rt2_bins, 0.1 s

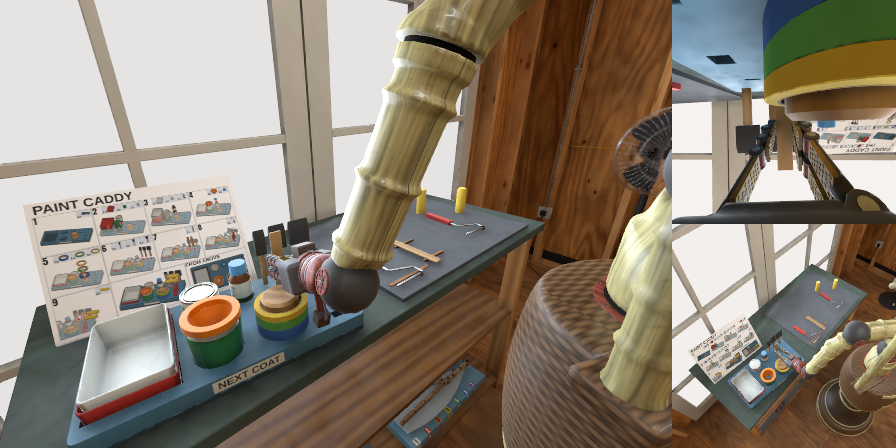R 425 486 964, 91 26 -33, -27 96 0, 25. Base. Camera -153 516 1278, 89 -24 -38, -27 -96 -4

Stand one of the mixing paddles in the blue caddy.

0 128 128 128 128 128 128 189 128 128 128
